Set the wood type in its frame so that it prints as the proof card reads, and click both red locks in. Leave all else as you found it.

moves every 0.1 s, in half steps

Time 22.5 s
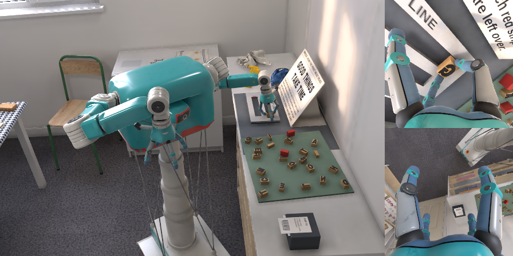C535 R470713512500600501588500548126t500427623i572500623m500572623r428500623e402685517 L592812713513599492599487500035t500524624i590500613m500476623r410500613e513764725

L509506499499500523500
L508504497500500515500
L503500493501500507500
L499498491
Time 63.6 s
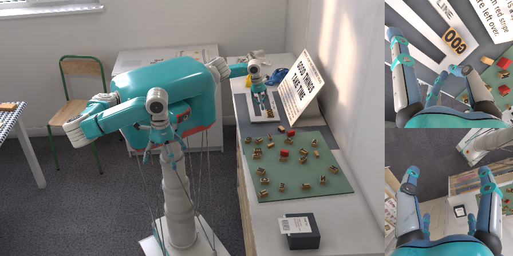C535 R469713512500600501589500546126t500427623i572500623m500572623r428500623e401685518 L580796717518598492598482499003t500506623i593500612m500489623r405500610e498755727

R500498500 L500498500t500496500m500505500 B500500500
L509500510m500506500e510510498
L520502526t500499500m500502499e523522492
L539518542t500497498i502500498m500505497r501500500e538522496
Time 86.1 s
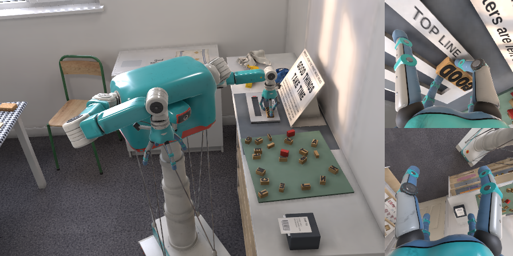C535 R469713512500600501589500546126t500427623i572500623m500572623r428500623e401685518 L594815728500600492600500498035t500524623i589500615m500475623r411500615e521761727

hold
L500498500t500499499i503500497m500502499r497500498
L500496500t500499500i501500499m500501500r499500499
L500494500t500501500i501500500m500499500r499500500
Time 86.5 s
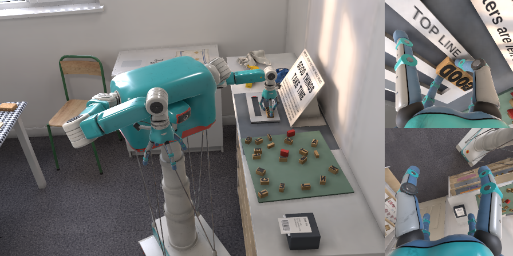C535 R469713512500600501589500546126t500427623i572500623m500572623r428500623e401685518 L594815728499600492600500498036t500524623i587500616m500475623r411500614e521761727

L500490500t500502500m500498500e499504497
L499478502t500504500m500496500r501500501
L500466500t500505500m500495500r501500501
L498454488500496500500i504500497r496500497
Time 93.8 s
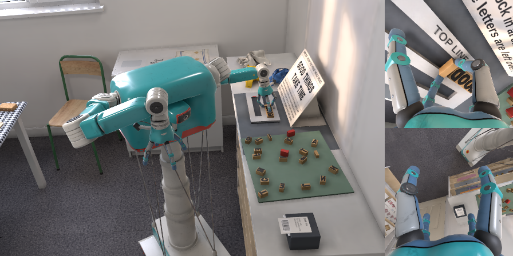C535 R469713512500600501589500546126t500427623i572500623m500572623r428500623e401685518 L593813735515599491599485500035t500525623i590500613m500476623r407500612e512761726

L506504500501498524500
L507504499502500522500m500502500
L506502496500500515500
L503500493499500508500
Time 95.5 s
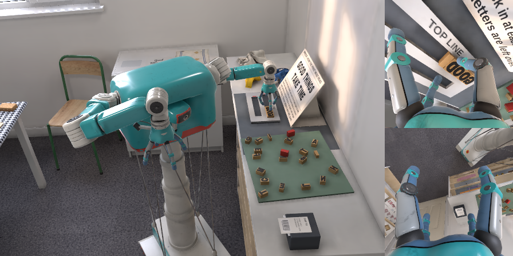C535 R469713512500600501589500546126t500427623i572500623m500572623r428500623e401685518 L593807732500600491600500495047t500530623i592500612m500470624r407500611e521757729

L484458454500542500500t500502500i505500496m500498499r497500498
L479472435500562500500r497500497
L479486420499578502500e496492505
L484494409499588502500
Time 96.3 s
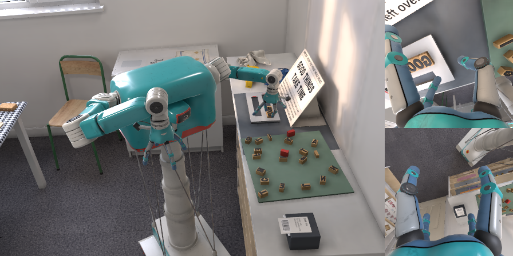C535 R469713512500600501589500546126t500427623i572500623m500572623r428500623e401685518 L589802696492600498528501404049t500531623i596500608m500468623r404500608e527751732

L525498413497594501500e581490493
L529498415497594501500e589488485
L533496414498594499500e592488476
L537498416498596499500e596486468
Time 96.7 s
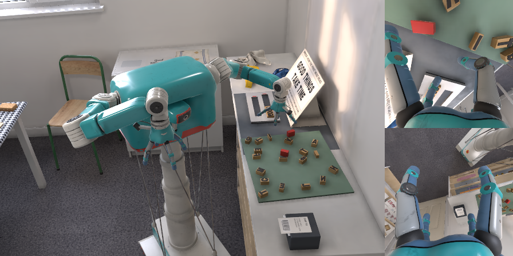C535 R469713512500600501589500546126t500427623i572500623m500572623r428500623e401685518 L596802677492600504457500410049t500531623i596500608m500468623r404500608e547749729

L541498417500596500500e594486461
L543496418500594500500e590484455
L545496419497594501500e586480449
L544498421497594501500e579480446
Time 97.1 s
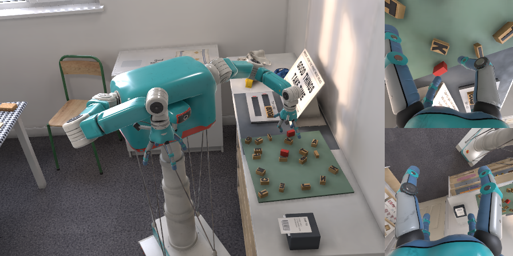C535 R469713512500600501589500546126t500427623i572500623m500572623r428500623e401685518 L605802660496600508408499461049t500531623i596500608m500468623r404500608e567745719

L542498420498594499500e572484441
L540496419500594500500e567484437
L538496418500596500500e559486436
L536498420498594499500e550492436
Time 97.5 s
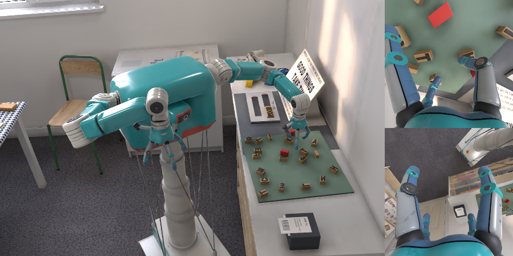C535 R469713512500600501589500546126t500427623i572500623m500572623r428500623e401685518 L614802642502600508405500532049t500531623i596500608m500468623r404500608e582741705

L529506425497586501500e540498441
L520514437499572502500e529508447
L512518455500552500500e514516462
L506518474498532499500e505514478
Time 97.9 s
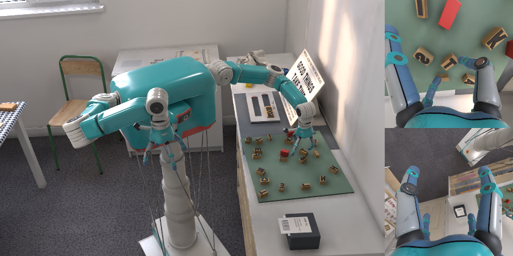C535 R469713512500600501589500546126t500427623i572500623m500572623r428500623e401685518 L619806629505600506431499572049t500531623i596500608m500468623r404500608e589743694

L503508488498516499500
hold
hold
hold
hold
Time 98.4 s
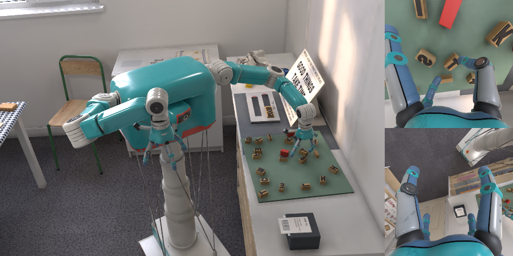C535 R469713512500600501589500546126t500427623i572500623m500572623r428500623e401685518 L619807628506600505434500575049t500531623i596500608m500468623r404500608e589744692

L503508508
L506520516
L505526513500502500500
L503526508t500496500m500504500
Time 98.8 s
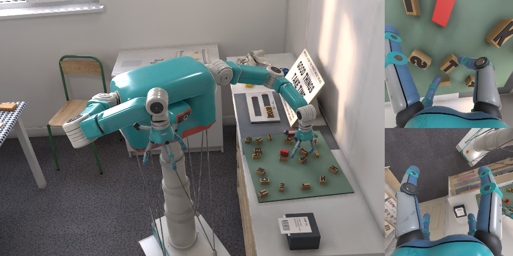C535 R469713512500600501589500546126t500427623i572500623m500572623r428500623e401685518 L620811630506600505434500575049t500531623i596500608m500468623r404500608e588745693

L500520504t500495500
L501510503t500495500m500504500
L499502502t500495500m500504500
Lt500495500m500504500
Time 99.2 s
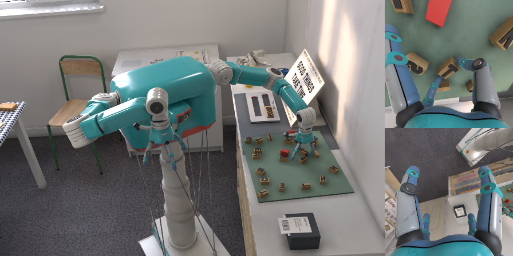C535 R469713512500600501589500546126t500427623i572500623m500572623r428500623e401685518 L621814631506600505434500575039t500526623i596500608m500473623r404500608e588746693

Lt500495500m500504500
Lt500495500m500505500
L499486502t500498499i499500501m500503499r501500501
L499474502i497500503r503500503
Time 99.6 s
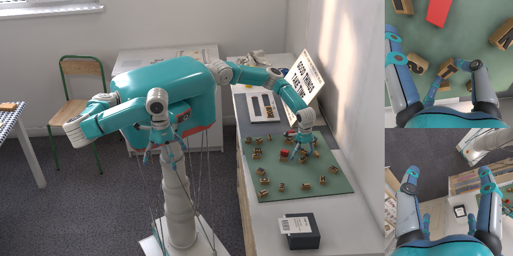C535 R469713512500600501589500546126t500427623i572500623m500572623r428500623e401685518 L620813631506600505435500576035t500522624i596500608m500474624r404500608e588746693

L500466500r504500503
L500460500i495500504r505500504
L499466502i498500502
L499478502e500496504
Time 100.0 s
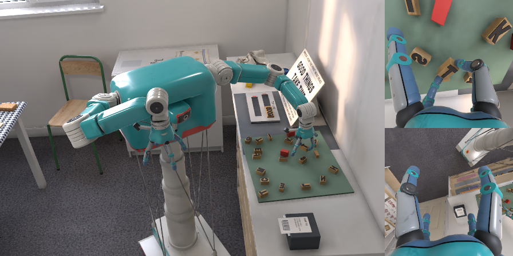C535 R469713512500600501589500546126t500427623i572500623m500572623r428500623e401685518 L620807631506600505434500576035t500523623i592500612m500474623r409500612e589741694

L500486500i498500501
Li500500499r501500501
hold
Li499500501
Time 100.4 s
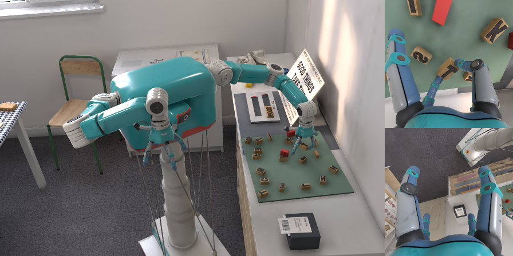C535 R469713512500600501589500546126t500427623i572500623m500572623r428500623e401685518 L620805631506600505434500576035t500523623i591500612m500474623r409500613e589742694

L498496504500498500500
L495486511500490500500i499500501
L491476522500478500500i499500501
L480476542502456501500
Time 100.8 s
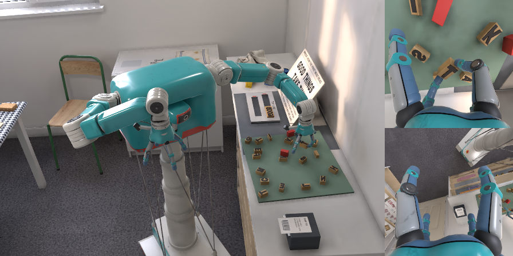C535 R469713512500600501589500546126t500427623i572500623m500572623r428500623e401685518 L619803633505600506428500570035t500523623i590500613m500474623r410500613e588740696

L469482559501436503500e474492548
L463490573501420503500e460502559
L457496584500410504500e449506565
L453496587500406504500e439510570
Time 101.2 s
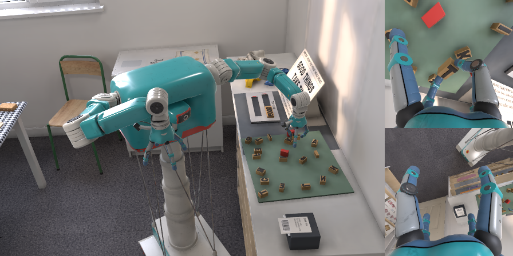C535 R469713512500600501589500546126t500427623i572500623m500572623r428500623e401685518 L611801648499600508402497519035t500523623i590500613m500474623r410500614e580739709

L451496586500406504500e431512567
L451498586500404504500e421516565
L453498587498404504500e412516561
L455498587498404504500e403516557
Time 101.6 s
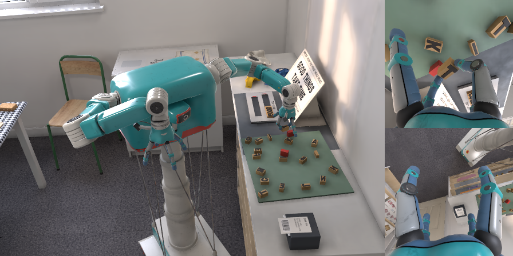C535 R469713512500600501589500546126t500427623i572500623m500572623r428500623e401685518 L601801667491600503414494449035t500523623i590500614m500474623r410500614e562743724

L457496588498406504500e398516548
L461496588497406503500
L463498589497406503500
L467498590496406500500e392516520
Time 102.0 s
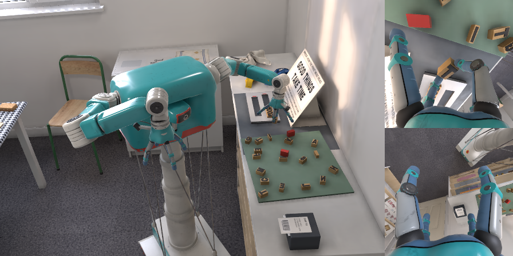C535 R469713512500600501589500546126t500427623i572500623m500572623r428500623e401685518 L592801686489599493469490405035t500523623i590500614m500474623r410500614e539745733

L471496592496404500500e392538500
L477498592496406500500e404536491
L483498593496406498500e421520491
L491498596498406499500e436518488
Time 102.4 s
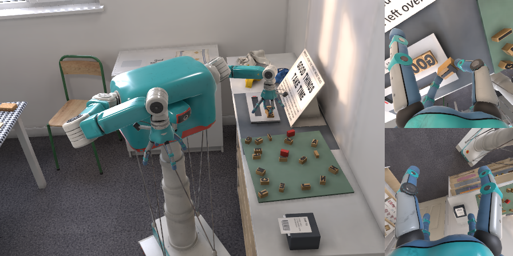C535 R469713512500600501589500546126t500427623i572500623m500572623r428500623e401685518 L588801706498599484540486409035t500523623i590500614m500474623r410500614e518751733

L497498596496406498500e454536475
L505504597497408497500e472538473
L514510597500410496500e488526482
L520516588500418496500e503518488
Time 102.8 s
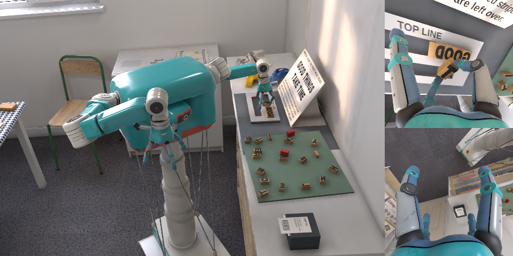C535 R469713512500600501589500546126t500427623i572500623m500572623r428500623e401685518 L589802727512598485589483458035t500523623i590500614m500474623r410500614e511758728

L522520576499430497500e513516490
L519518553501450498500
L513512531503470499500
L507504514
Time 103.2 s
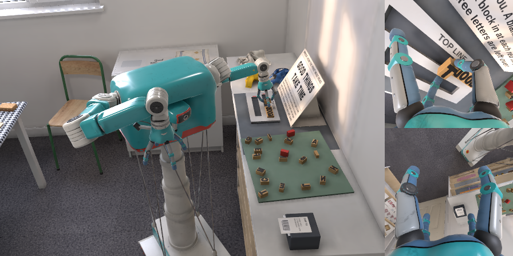C535 R469713512500600501589500546126t500427623i572500623m500572623r428500623e401685518 L593807740518598490598482497035t500523623i590500614m500474623r410500614e514761726

L502500505501498498500
L500498500
hold
hold
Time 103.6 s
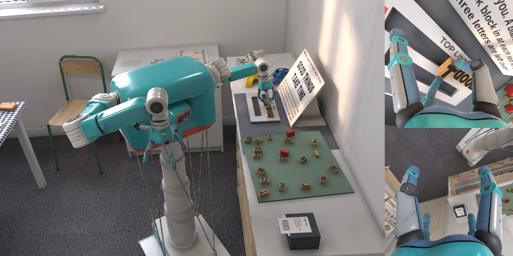C535 R469713512500600501589500546126t500427623i572500623m500572623r428500623e401685518 L594807740519598491598481498035t500523623i590500614m500474623r410500614e514761726

hold
L499508497
L500518496
L499518497
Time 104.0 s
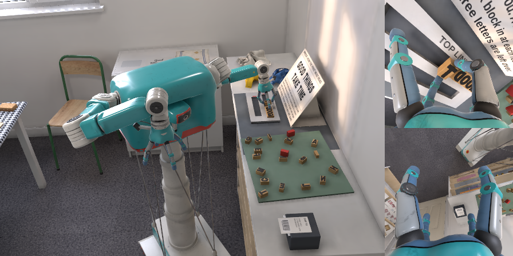C535 R469713512500600501589500546126t500427623i572500623m500572623r428500623e401685518 L594810740518598491598481497035t500523623i590500614m500474623r410500614e513762726

L500514500
L498510499
L496504500
L494500500501500503500
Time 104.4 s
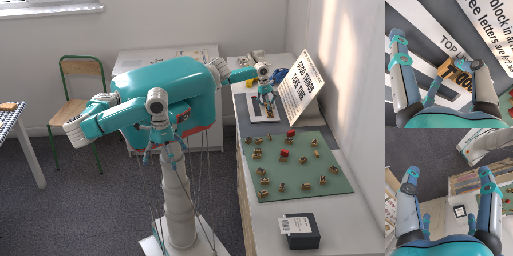C535 R469713512500600501589500546126t500427623i572500623m500572623r428500623e401685518 L593812740518598491598481497035t500523623i590500614m500474623r410500614e513763725

L494500500500500506500
L500502500500500515500
L506504500501500524500
L509506499501500524500
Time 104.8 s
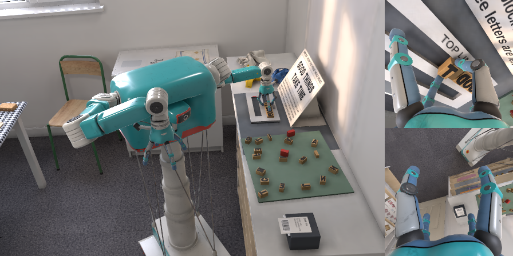C535 R469713512500600501589500546126t500427623i572500623m500572623r428500623e401685518 L593814739505600492600494497035t500524623i590500614m500475623r410500614e518761727

L508504497499500517500
L503500493
L500498489m500503499
L499498491
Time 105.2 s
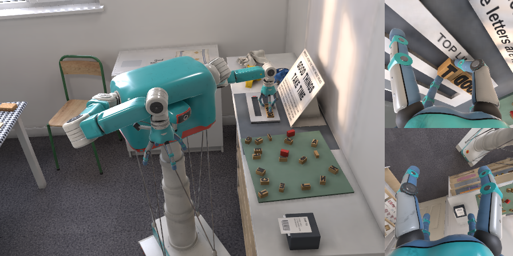C535 R469713512500600501589500546126t500427623i572500623m500572623r428500623e401685518 L594814738500600491600500497035t500523623i590500614m500475623r410500614e522760727

L501500498
L500500500
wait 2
Lt500499499m500502499
L500496500t500499500m500501500
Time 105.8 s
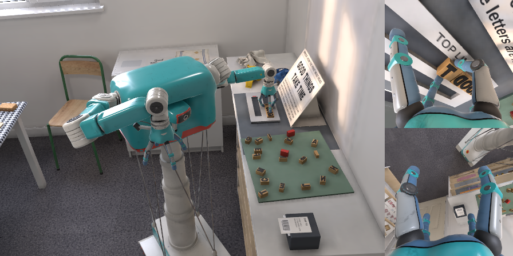C535 R469713512500600501589500546126t500427623i572500623m500572623r428500623e401685518 L594815738500600491600499497035t500523623i590500614m500475623r410500614e522761727

L500494500t500501500m500499500
L500490500t500502500m500498500
L500478500t500504500m500496500e500500500
L500464500t500505500m500495500
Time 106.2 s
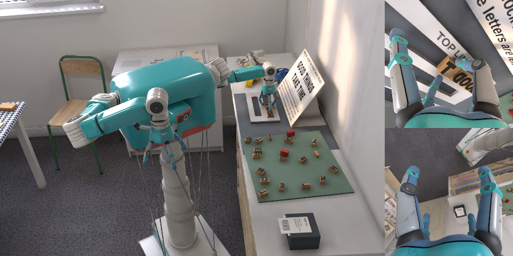C535 R469713512500600501589500546126t500427623i572500623m500572623r428500623e401685518 L594812737500600491600499497041t500526623i590500614m500472623r410500614e522760727

L496456488500506500500t500506500i503500498m500497500r497500498
L490450472502516501500t500504500i504500496m500498500r496500496
L484458446502532501500i505500496r495500496
L477472419502548501500
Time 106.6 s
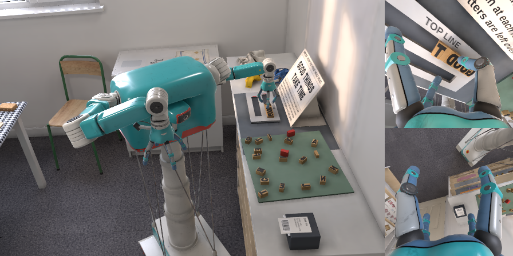C535 R469713512500600501589500546126t500427623i572500623m500572623r428500623e401685518 L591803729499600493598500479048t500531623i595500610m500469623r407500611e520757729

L480484396502564501500r497500497e488504497
L486492384500574500500i501500499e502508494
L494498378501578498500e521506496
L502498380501580498500r497500497e542504498
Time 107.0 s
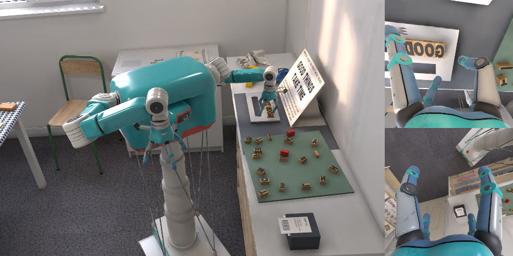C535 R469713512500600501589500546126t500427623i572500623m500572623r428500623e401685518 L588802703497600496571500430048t500531623i595500610m500469623r407500611e520758728

L512498382500582500500r497500497e565504495
L525498383501582498500i502500498e586496492
L534496386501582498500e604474495
L539498391499584497500e613474484
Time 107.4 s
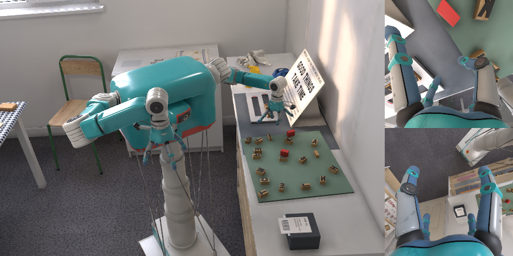C535 R469713512500600501589500546126t500427623i572500623m500572623r428500623e401685518 L594802678497600500515501401048t500531623i595500610m500469623r407500611e539756727

L546498394499584497500e614486465
L555498395498584499500e612492449
L560496397498582499500e606490438
L564496399497582497500e597486432
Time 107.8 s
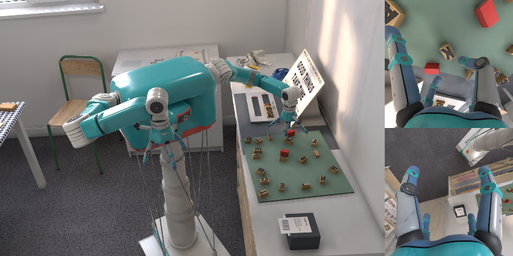C535 R469713512500600501589500546126t500427623i572500623m500572623r428500623e401685518 L606802655499600501453500412048t500531623i595500610m500469623r407500612e564754717

L567498402497584497500e591482427
L568498405496584498500e582482422
L571496406496582498500e572486415
L571496406496582498500e562490409
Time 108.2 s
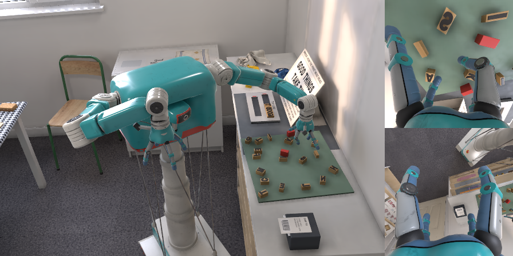C535 R469713512500600501589500546126t500427623i572500623m500572623r428500623e401685518 L622802633500600499410500456048t500531623i595500610m500469623r407500612e582750699

L571496406496582498500e554492401
L572496404496582498500e548492394
L570498404496584500500e539494386
L568498405496582500500e530490380
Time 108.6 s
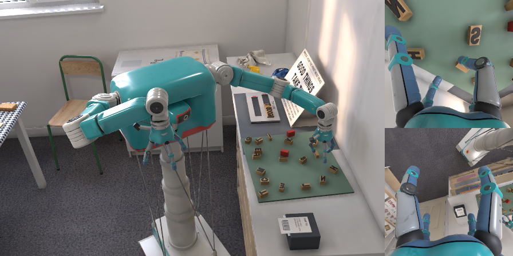C535 R469713512500600501589500546126t500427623i572500623m500572623r428500623e401685518 L637802612498600497402499517048t500531623i595500610m500469623r407500612e593748675

L558504412496576500500e519490380
L547514424496566500500
L533518447498546499500
L519516469499528497500
